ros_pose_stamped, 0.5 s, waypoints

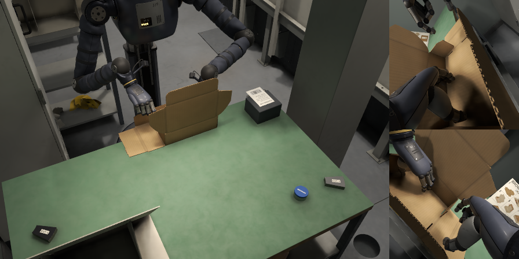R 468 -170 96, 13 3 -99, 95 28 14, 45, tips 14 6 123, 15 89 123, 6 43 75, -10 40 66, -22 39 60. L 527 24 17, 28 5 -96, -26 97 -3, 81, tips 13 2 124, 20 -94 125, 4 -94 125, -13 -95 121, -27 -96 107. Base. Camera 1567 -478 1150, -63 30 -71, 43 90 0
right_pose: {position: {x: 0.4676, y: -0.1698, z: 0.0960}, orientation: {x: 0.596, y: 0.800, z: 0.053, w: 0.043}}
right_gripper: {position: 0.0455}
right_thumb: {thumb_x: 0.0142, thumb_y: 0.0056, thumb_z: 0.1226}
right_index: {index_x: 0.0148, index_y: 0.0888, index_z: 0.1231}
right_middle: {middle_x: 0.0064, middle_y: 0.0433, middle_z: 0.0747}
right_ring: {ring_x: -0.0097, ring_y: 0.0403, ring_z: 0.0664}
right_little: {little_x: -0.0216, little_y: 0.0392, little_z: 0.0601}
left_pose: {position: {x: 0.5271, y: 0.0240, z: 0.0171}, orientation: {x: -0.132, y: 0.981, z: 0.006, w: 0.141}}
left_gripper: {position: 0.0807}
left_thumb: {thumb_x: 0.0134, thumb_y: 0.0018, thumb_z: 0.1239}
left_index: {index_x: 0.0204, index_y: -0.0937, index_z: 0.1254}
left_middle: {middle_x: 0.0042, middle_y: -0.0941, middle_z: 0.1254}
left_ring: {ring_x: -0.0128, ring_y: -0.0948, ring_z: 0.1214}
left_little: {little_x: -0.0273, little_y: -0.0958, little_z: 0.1066}
base: {forward: 0.0000, left: 0.0000, turn_left: 0.000}

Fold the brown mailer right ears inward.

right_pose: {position: {x: 0.4446, y: -0.1826, z: 0.1009}, orientation: {x: 0.539, y: 0.839, z: 0.060, w: 0.039}}
right_gripper: {position: 0.0446}
right_thumb: {thumb_x: 0.0127, thumb_y: 0.0058, thumb_z: 0.1214}
right_index: {index_x: 0.0148, index_y: 0.0880, index_z: 0.1220}
right_middle: {middle_x: 0.0064, middle_y: 0.0433, middle_z: 0.0746}
right_ring: {ring_x: -0.0097, ring_y: 0.0404, ring_z: 0.0663}
right_little: {little_x: -0.0205, little_y: 0.0392, little_z: 0.0599}
left_pose: {position: {x: 0.5293, y: 0.0274, z: 0.0019}, orientation: {x: -0.133, y: 0.982, z: 0.018, w: 0.137}}
left_gripper: {position: 0.0784}
left_thumb: {thumb_x: 0.0152, thumb_y: -0.0004, thumb_z: 0.1243}
left_index: {index_x: 0.0214, index_y: -0.0933, index_z: 0.1251}
left_middle: {middle_x: 0.0043, middle_y: -0.0943, middle_z: 0.1254}
left_ring: {ring_x: -0.0127, ring_y: -0.0947, ring_z: 0.1216}
left_little: {little_x: -0.0278, little_y: -0.0965, little_z: 0.1060}
